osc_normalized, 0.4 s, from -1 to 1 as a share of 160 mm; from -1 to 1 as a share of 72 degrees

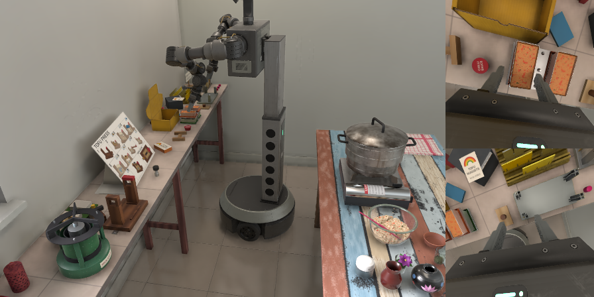R 447 -300 1003, 34 0 -94, 0 -100 0, 60. L 445 70 910, 37 5 -93, 14 -99 0, 64. Base. Camera -538 2156 1794, 30 -83 -46, -95 -32 -4

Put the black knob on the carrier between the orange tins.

[0.000, 0.000, 0.000, 0.000, 0.000, 0.000, -0.09, -0.084, 0.517, 0.047, -0.011, 0.035, 0.030, -0.16, 0.000, 0.000, 0.000]
